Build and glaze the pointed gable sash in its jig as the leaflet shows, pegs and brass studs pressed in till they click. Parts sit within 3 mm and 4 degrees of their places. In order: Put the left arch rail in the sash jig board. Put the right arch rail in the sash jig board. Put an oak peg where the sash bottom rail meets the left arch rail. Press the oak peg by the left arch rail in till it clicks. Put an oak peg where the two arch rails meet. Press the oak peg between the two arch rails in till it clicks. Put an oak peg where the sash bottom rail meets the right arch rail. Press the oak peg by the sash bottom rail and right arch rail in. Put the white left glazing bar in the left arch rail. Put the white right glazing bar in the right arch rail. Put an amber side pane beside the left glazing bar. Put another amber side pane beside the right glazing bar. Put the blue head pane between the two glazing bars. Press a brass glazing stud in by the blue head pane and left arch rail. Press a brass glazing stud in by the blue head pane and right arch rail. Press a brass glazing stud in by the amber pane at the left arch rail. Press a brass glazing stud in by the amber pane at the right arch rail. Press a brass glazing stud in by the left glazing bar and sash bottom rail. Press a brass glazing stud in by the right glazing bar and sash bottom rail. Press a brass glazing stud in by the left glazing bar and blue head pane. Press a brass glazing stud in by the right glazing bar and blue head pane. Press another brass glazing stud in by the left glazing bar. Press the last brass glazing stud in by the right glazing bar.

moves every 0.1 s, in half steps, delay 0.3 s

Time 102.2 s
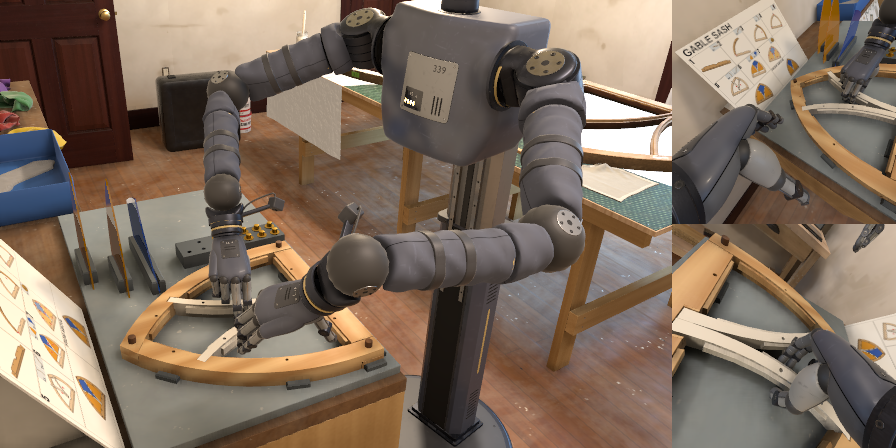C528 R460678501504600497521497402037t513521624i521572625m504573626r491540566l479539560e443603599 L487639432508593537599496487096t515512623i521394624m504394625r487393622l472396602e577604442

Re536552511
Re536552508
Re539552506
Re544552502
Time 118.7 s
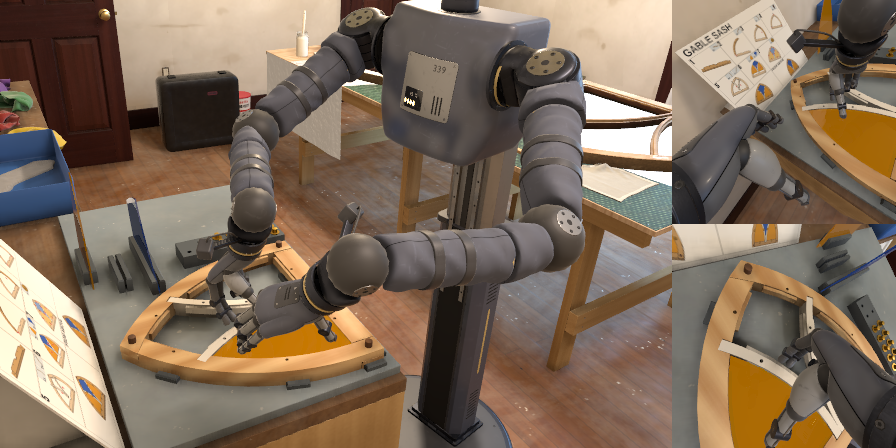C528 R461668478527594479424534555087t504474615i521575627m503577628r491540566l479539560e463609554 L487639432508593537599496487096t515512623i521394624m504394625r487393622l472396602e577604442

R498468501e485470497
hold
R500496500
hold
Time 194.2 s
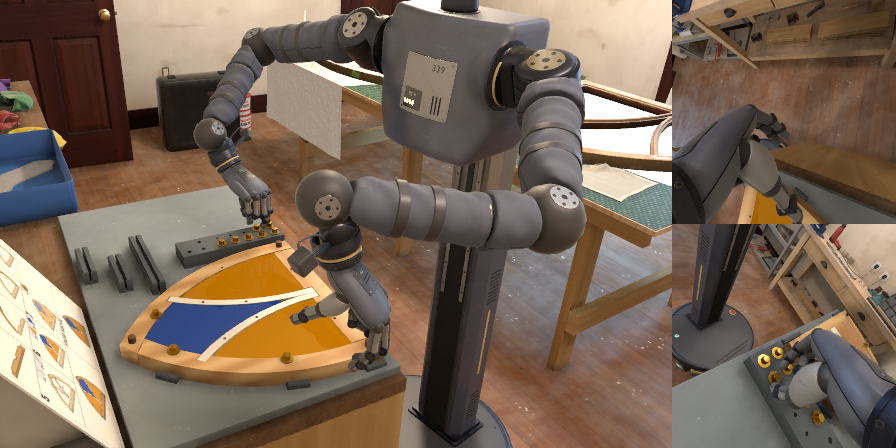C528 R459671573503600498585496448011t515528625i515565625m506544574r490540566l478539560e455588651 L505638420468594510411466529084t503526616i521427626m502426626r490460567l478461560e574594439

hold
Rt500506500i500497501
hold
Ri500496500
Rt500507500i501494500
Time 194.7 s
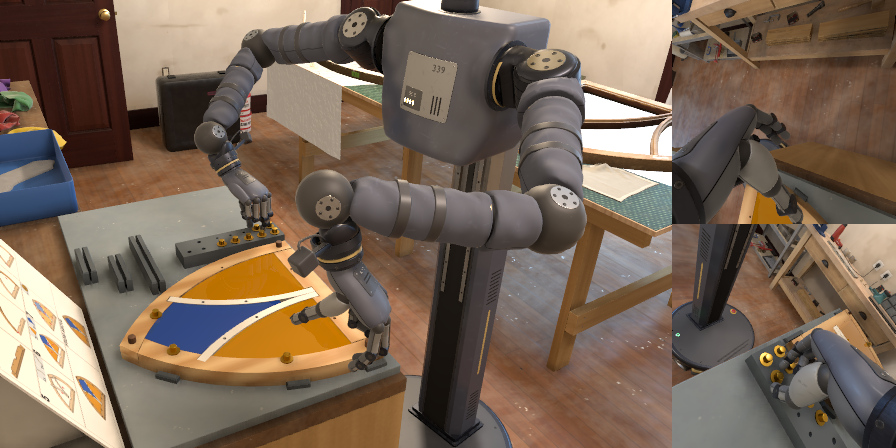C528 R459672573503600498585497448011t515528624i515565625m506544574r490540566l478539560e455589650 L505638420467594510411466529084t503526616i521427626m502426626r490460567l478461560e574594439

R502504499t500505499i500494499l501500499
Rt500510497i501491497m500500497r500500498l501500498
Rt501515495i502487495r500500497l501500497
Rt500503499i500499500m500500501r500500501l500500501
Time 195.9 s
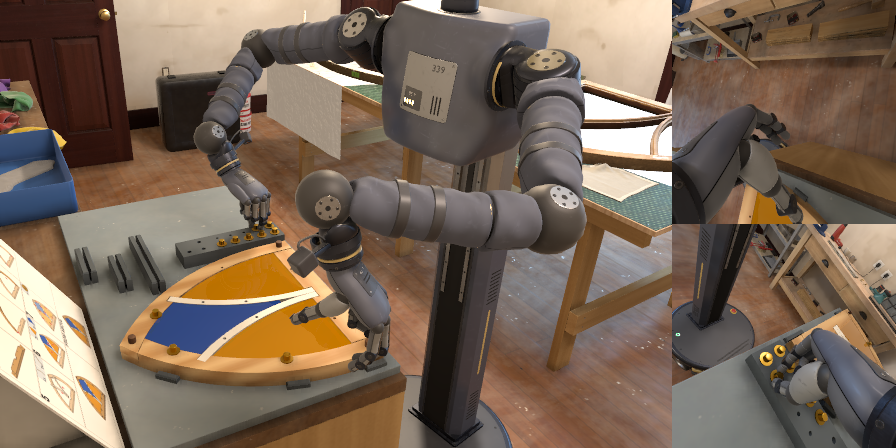C528 R459672573503600498585497448001t515535624i516557625m506544570r490540562l479539556e455589650 L505638420468594510411466529084t503526616i521427626m502426626r490460567l478461560e574594439

Rt501511497i501491497m500500497r500501497l500501498
Rt501510497m500500497l500501498
R500500500
R500498500t501509497i501492497m500501498r499501498l500501498
R499492498m500501498
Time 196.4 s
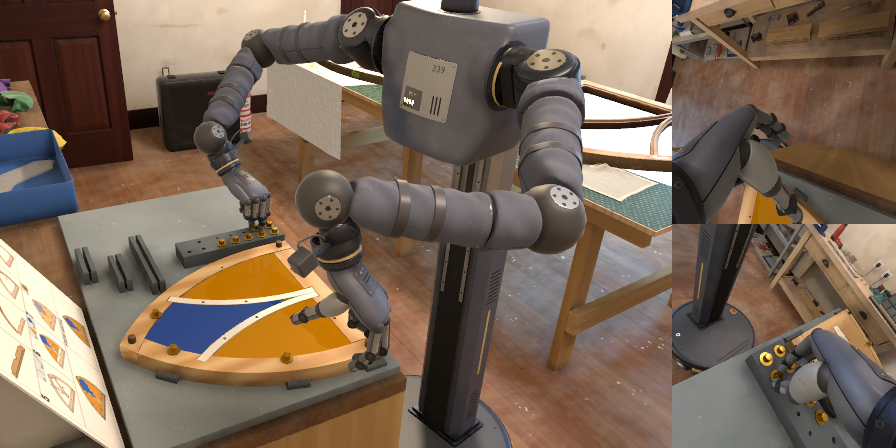C528 R459672573503600498585497448001t515535624i516557625m506544567r491540559l479540554e455589650 L505638420468594510411466529084t503526616i521427626m502426626r490460567l478461560e574594439

R500484497r499501499l500501499
R502478499t502510497i502490497r500501499
R501476502t502511497i502489496
R500472500
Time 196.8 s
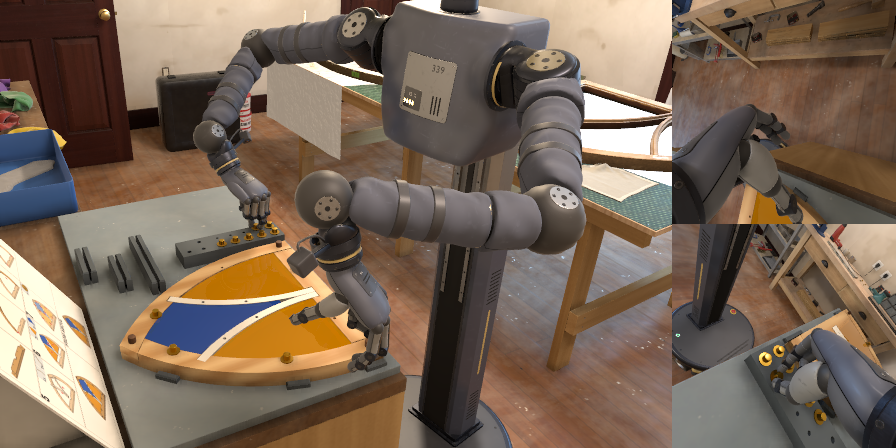C528 R459671573503600498585496448001t515535624i516557625m506545563r490542556l478541551e455589650 L505638420468594510411466529084t503526616i521427626m502426626r490460567l478461560e574594439

R497468497500502500500r500501500
R493470477500508500500
R484478448500516500500t501512496
R475488419500524500500
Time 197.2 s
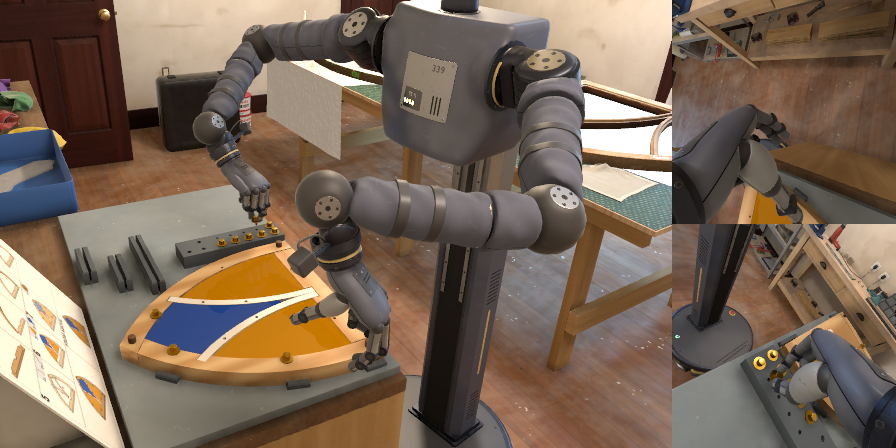C528 R459665573503600498585496448001t515535624i516557625m506545563r490543556l478542551e455587651 L505638420468594510411466529084t503526616i521427626m502426626r490460567l478461560e574594439

R466496397500530500500e472538440
R463498384500534500500e470538428
R464498383500534500500e471536424
R468506393498532501500e478532429
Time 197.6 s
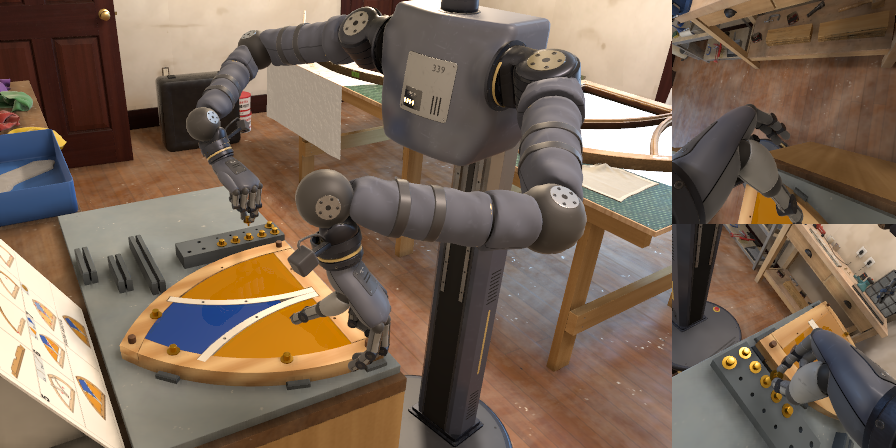C528 R455661560503600498577496437001t515535624i516557625m506545563r490543556l478542551e453589647 L505638420468594510411466529084t503526616i521427626m502426626r490460567l478461560e574594439

R472514413498528501500
R481524442498518501500
R492530472498508501500
R498526494
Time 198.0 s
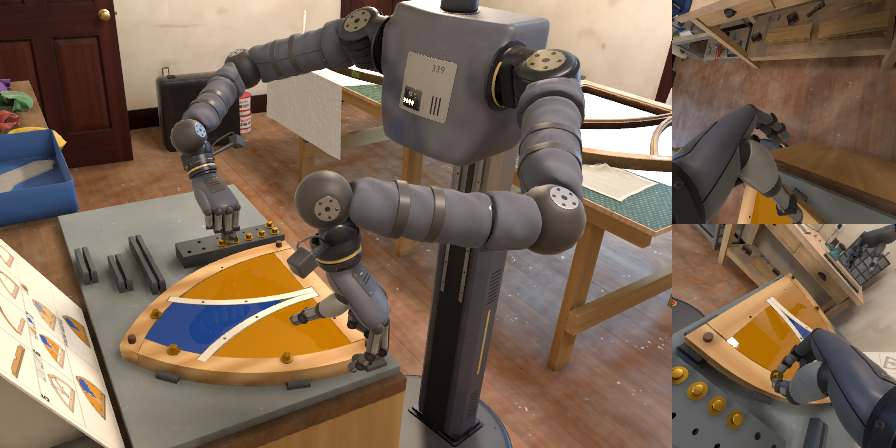C528 R447662536503600497560496420001t515535624i516557625m506545563r490543556l478542551e447597631 L505638420468594510411466529084t503526616i521427626m502426626r490460567l478461560e574594439

hold
R501504502
hold
hold
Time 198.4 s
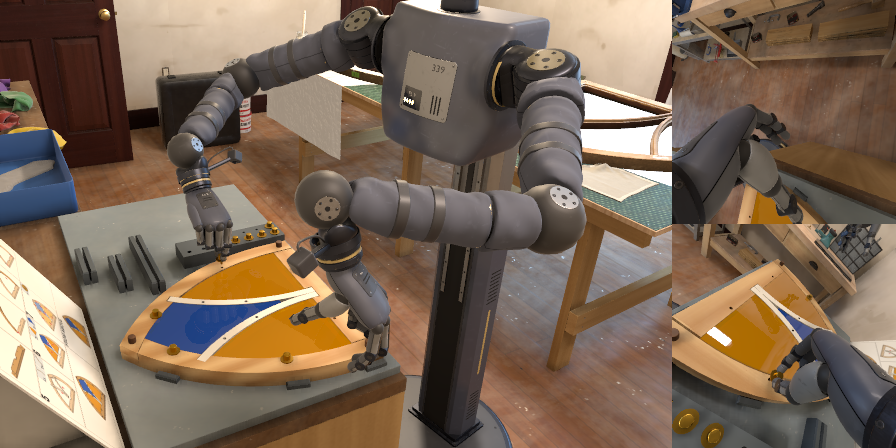C528 R445667531502600497555496417001t515535624i516557625m506545563r490543556l478542551e446601625 L505638420468594510411466529084t503526616i521427626m502426626r490460567l478461560e574594439

R500502500
R500506500
R501508502
R501510502
R500512500
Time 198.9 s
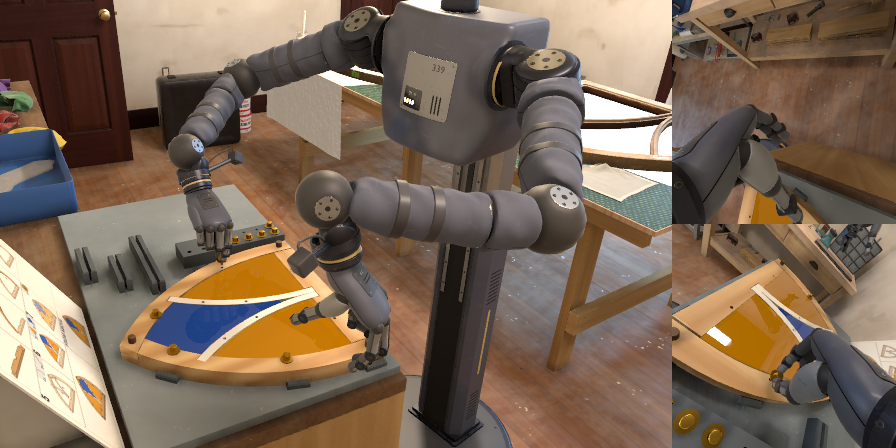C528 R445668531502600497555496417001t515535624i516557625m506545563r490543556l478542551e446602625 L505638420468594510411466529084t503526616i521427626m502426626r490460567l478461560e574594439

R500512500t502511496
hold
R500502500
hold
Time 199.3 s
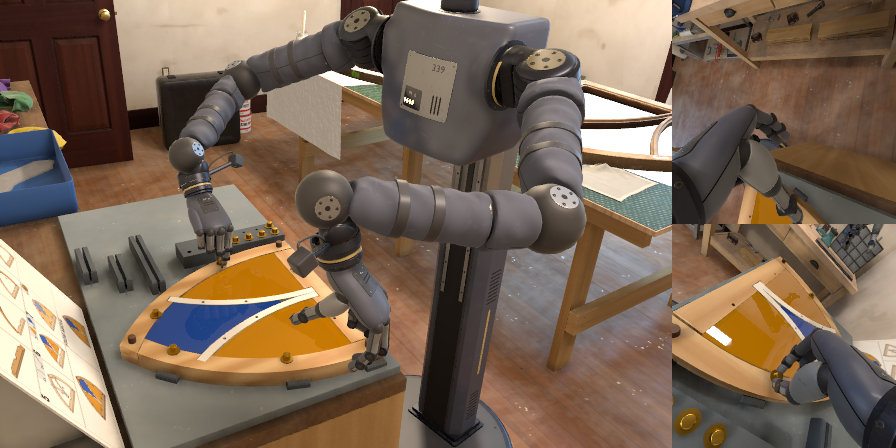C528 R445670531502600497555496417001t515535624i516557625m506545563r490543556l478542551e447603625 L505638420468594510411466529084t503526616i521427626m502426626r490460567l478461560e574594439

hold
R500506500t502510498i501491497
R500512500t502508498i501492497
R500520500i501493498
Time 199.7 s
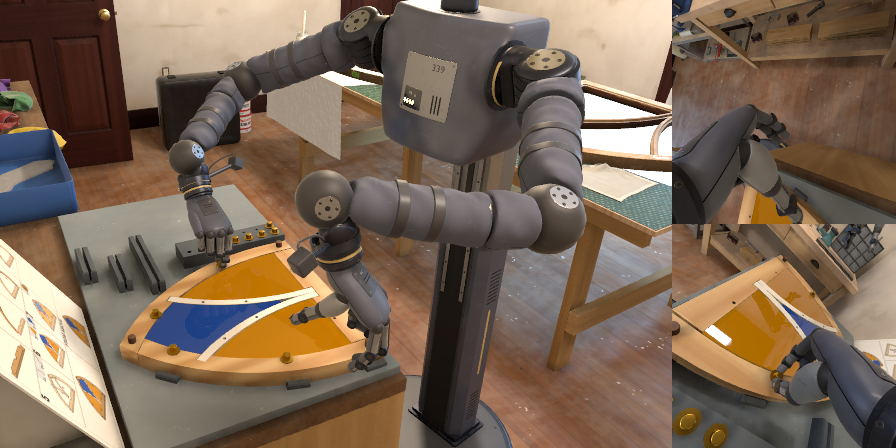C528 R445671531502600497555496417001t516535624i516557625m506545563r490543556l478542551e447603624 L505638420468594510411466529084t503526616i521427626m502426626r490460567l478461560e574594439

R501524502t501507498i501494498
R501532502503500500500m500500501r500500501l500500501
R501538502t500507498r500499501
R501538502502500499500i501494498m500500502
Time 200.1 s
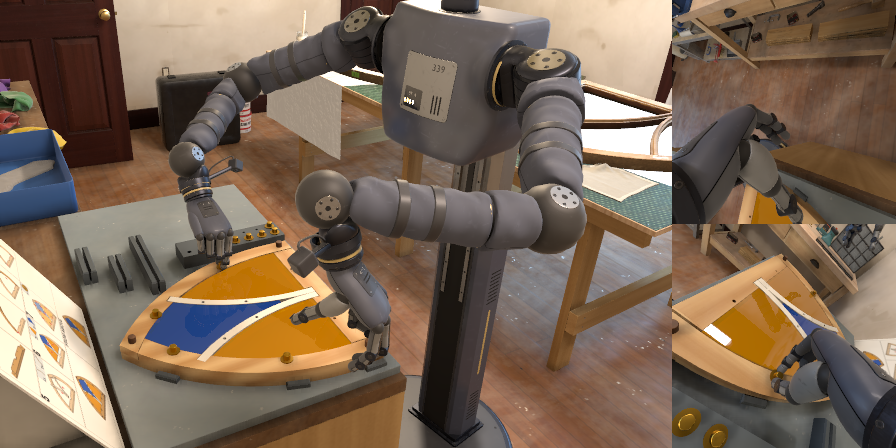C528 R445672531502600496555496417001t516535624i516557625m506545563r490543556l478542551e447604624 L505638420468594510411466529084t503526616i521427626m502426626r490460567l478461560e574594439

R500536503r500499501l501499501
R500524503i501495499
R500512503t499506499m500499501r500500501
R501502502
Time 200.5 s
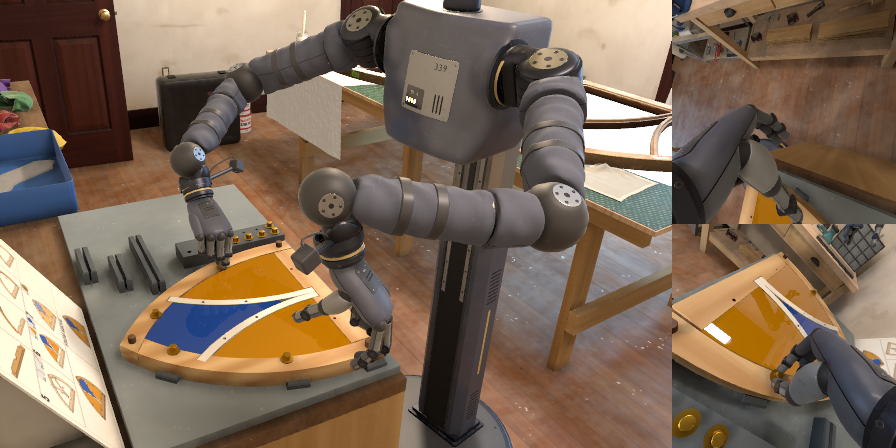C528 R445672530501600497555497416002t516534624i516557625m507545564r490543557l478542552e447604623 L505637421467594510411466529084t503526616i521427626m502426626r490460567l478461560e574594439

R501492502l500500501
R501486502
R501482502
hold
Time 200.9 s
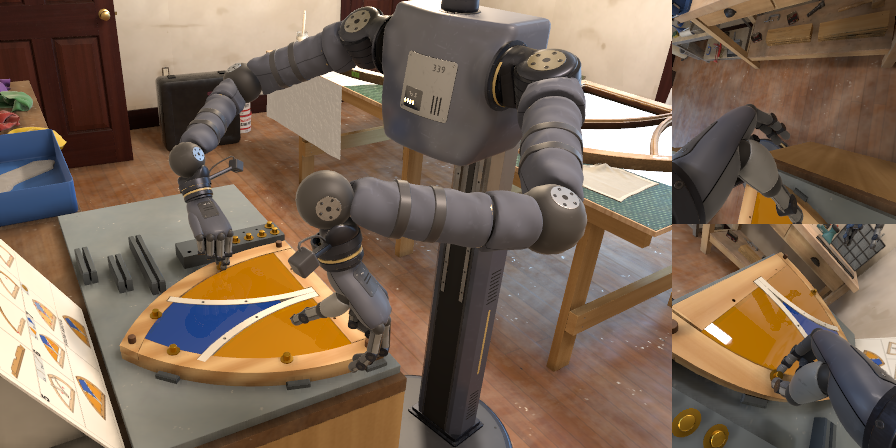C528 R445672530502600497555497416001t516535624i516557625m507544565r490542558l479541552e447604624 L505638420468594510411466529084t503526616i521427626m502426626r490460567l478461560e574594439

Rr500500501
R500500500t500497501i499504501m500498505r500498508l501498506
hold
R500496500t500492501i499509501m500498505
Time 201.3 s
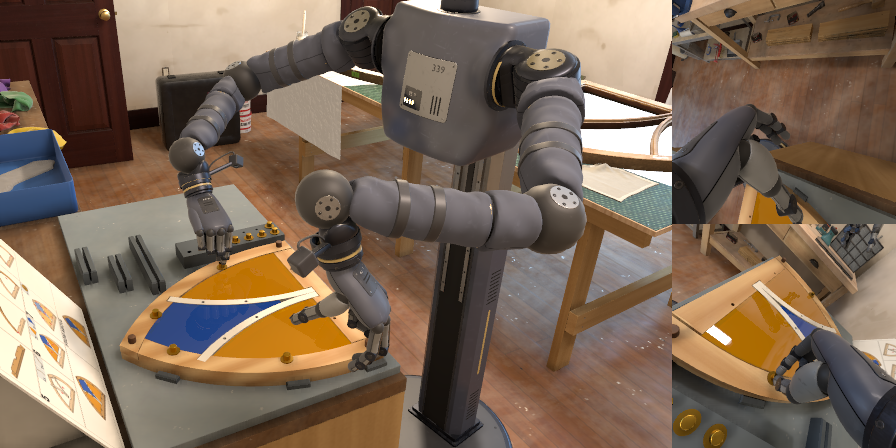C528 R446670531502600497555497417000t515539623i517553624m507544566r490542558l478541553e447603625 L505638420467594510411466529084t503526616i521427626m502426626r490460567l478461560e574594439

R502482506500498500500t500490501i499510501m500500502
R509468519500494500500i499508500m500500502
R522472553500486500500i499505500
R538484586500478500500m500501502e512464566
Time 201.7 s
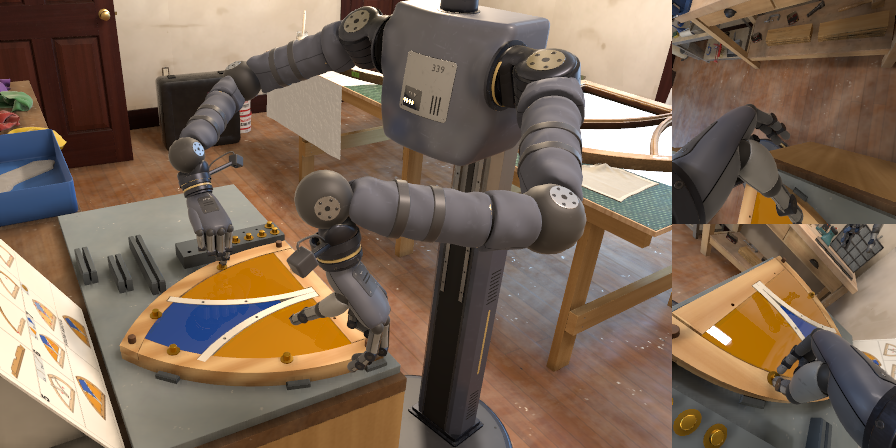C528 R446669531502600497555496417000t515536624i516557625m507542570r490540566l479539559e447603625 L505638420468594510411466529084t503526616i521427626m502426626r490460567l478461560e574594439

R549494611500470500500e520458578
R554496620500468500500e527454580
R555498622502466499500m499501501
R554502617502466499500
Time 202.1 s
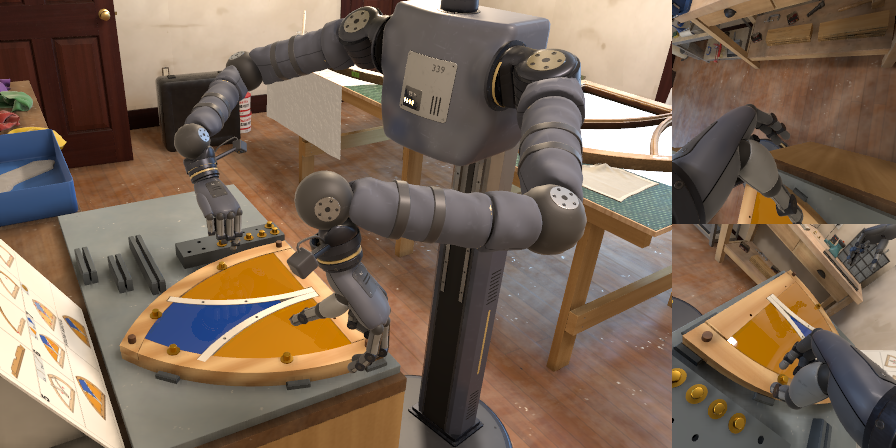C528 R450664541502600497563497422011t515528625i515565625m507542573r490540566l479539559e448598634 L505638420468594510411466529084t503526616i521427626m502426626r490460567l478461560e574594439

R546516598500472497500
R534532576500480497500
R518542542502488499500
R505540515
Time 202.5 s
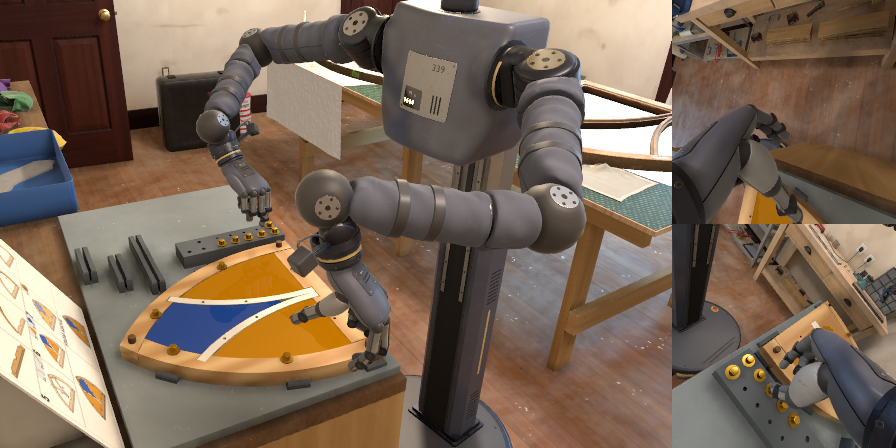C528 R461664566502600497580497440012t515528625i515566625m506543574r490540566l479539559e455587650 L505638420468594510411466529084t503526616i521427626m502426626r490460567l478461560e574594439

R500526500
hold
hold
R500502500t499505500i500495500
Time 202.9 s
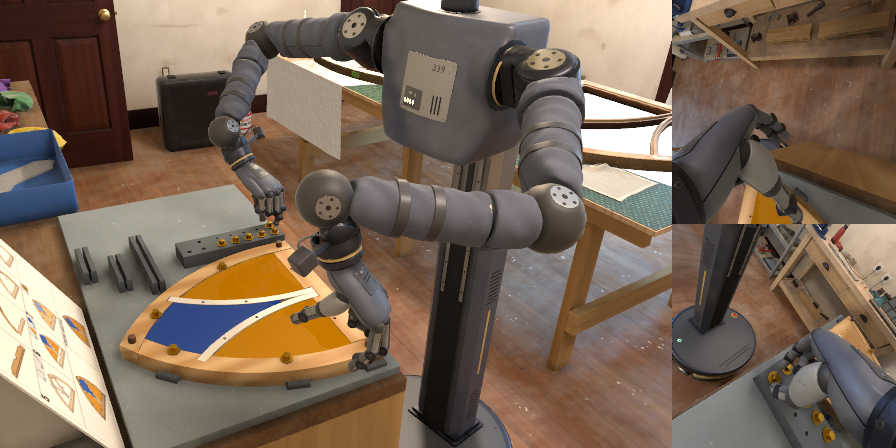C528 R466671577503600498585497448012t515528625i515566626m506543574r490540566l479539559e457585654 L505638420468594510411466529084t503526616i521427626m502426626r490460567l478461560e574594439

R499504498t500506500
Rt500506500i500494500
Rt500507499i501494500
R502504499t500505498i501497499
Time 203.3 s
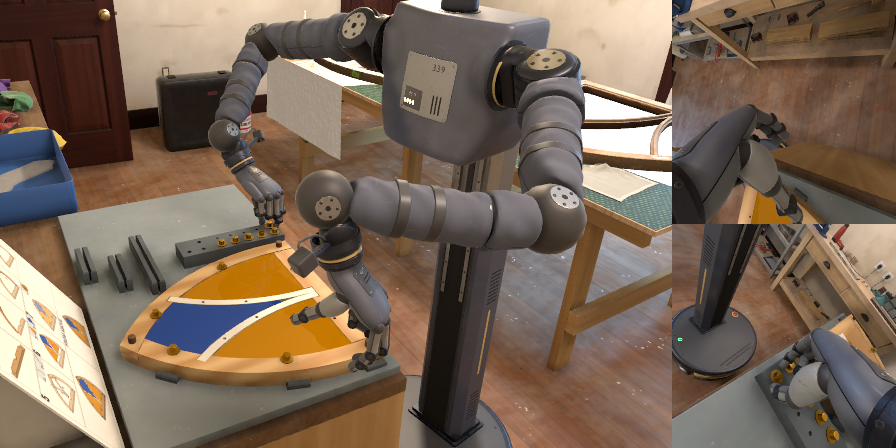C528 R466672577503600498585497448012t515527625i515566626m506543574r490540566l479539559e457586654 L505638420468594510411466529084t503526616i521427626m502426626r490460567l478461560e574594439

Rt500510498i501493498m500500499r500500499l500501499
Rt501512496i502490496m501500497r500500497l500500498
Rt501512497i502490497l501500497
R500498500m500500497r500500497l501500497
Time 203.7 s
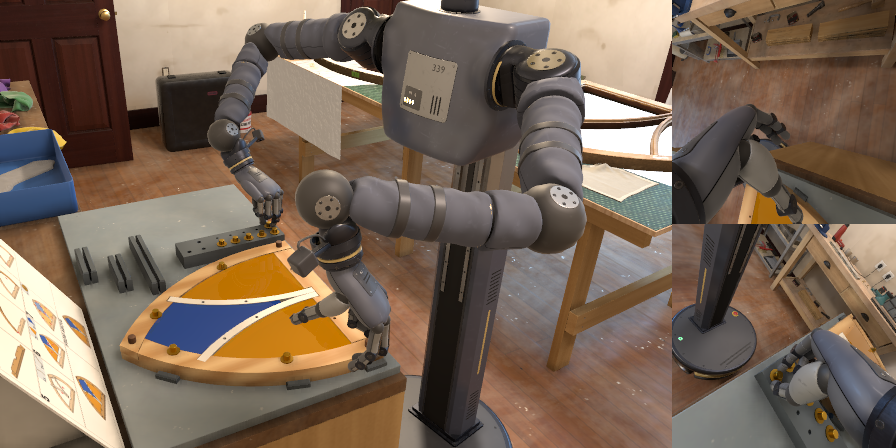C528 R466672577502600498585497448004t515532625i516559626m506543574r490540566l479539559e457586654 L505638420468594510411466529084t503526616i521427626m502426626r490460567l478461560e574594439

R501494502i501490497m500500497r500500497
R500488500m500500497r500500497l500500498
R502482499t500506498i500493497m500500497r500500497l500500498
R502478499t500503499i500496498m500500497r500500497l500501498
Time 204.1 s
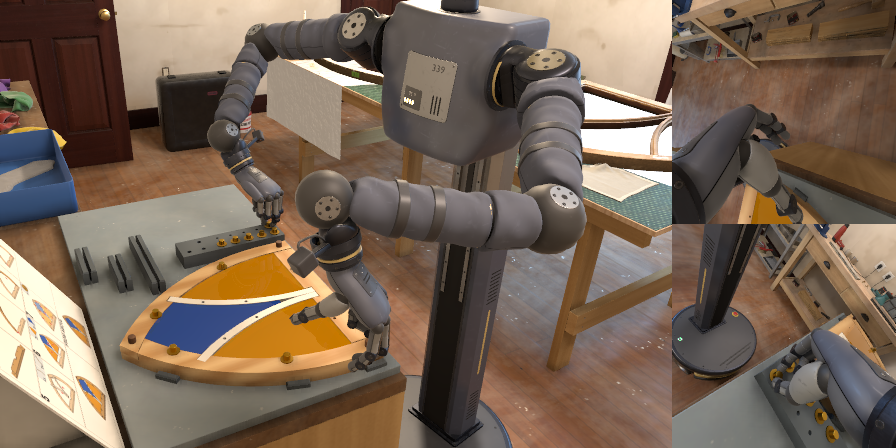C528 R466672577503600498585497448000t515535624i517558625m507544571r490540563l479539556e457586654 L505638420468594510411466529084t503526616i521427626m502426626r490460567l478461560e574594439

R500474500m500500497r500501498
R500468497
R505464488500502500500i501497499m500501500r499502500l500501500
R520472456500506500500
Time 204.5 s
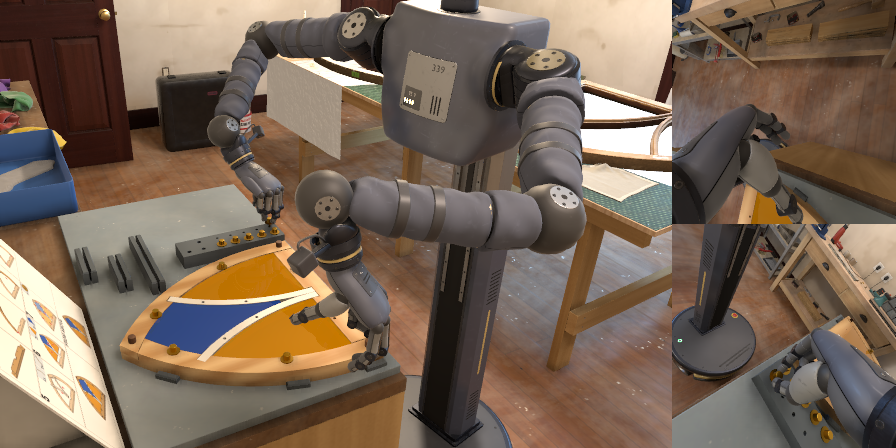C528 R466669576503600498585497448001t515535624i516557625m506544568r490540560l479539554e457585654 L505638420468594510411466529084t503526616i521427626m502426626r490460567l478461560e574594439

R535486422500512500500
R547494393500516500500
R552498380500516500500e464562422
R556498375500518500500t501505499i500495499m500499500
